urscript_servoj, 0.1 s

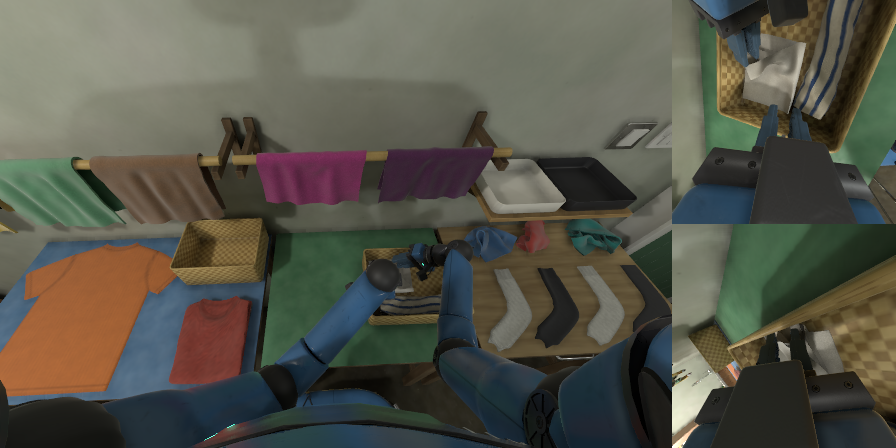R joints 22 15 74 43 -85 3, 561 -250 818, 32 60 -73, -34 -65 -68, 20. L joints -50 16 94 -7 -87 -44, 443 -171 896, 33 -21 -92, -94 1 -34, 20. Torso joints 705. Base. Head -3 52. Camera 106 -4 1624, 62 -3 -78, -5 -100 0
servoj([0.3899, 0.2538, 1.2931, 0.7463, -1.4863, 0.0509]) # right
rq_move(201) # right
servoj([-0.8659, 0.2712, 1.6432, -0.1161, -1.5216, -0.7673]) # left
rq_move(202) # left
set_torso([0.705])
set_base([0.000, 0.000, 0.0000])
set_head([-0.0526, 0.8998])

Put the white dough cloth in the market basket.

servoj([0.3786, 0.2491, 1.3005, 0.7452, -1.4800, 0.0614]) # right
